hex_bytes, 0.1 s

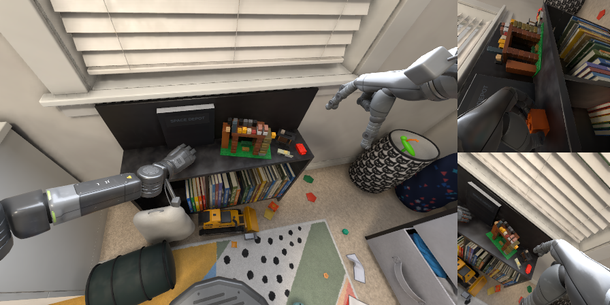R 274 247 281, 0 100 0, -22 0 98, 96, tips 15 -12 123, 23 106 124, 6 106 125, -10 41 66, -21 39 60. L -141 602 404, -22 77 60, -80 21 -57, 39, tips 15 -21 124, 21 -75 125, 4 -76 126, -12 -69 121, -28 -72 109. Camera 628, 6 80 60, 100 -7 0

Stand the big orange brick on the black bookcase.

800800800800800800000800800800800800800800800800800800800800800800800800800800800800BB47FE8998198007B380D8007CC80D800800800800800800
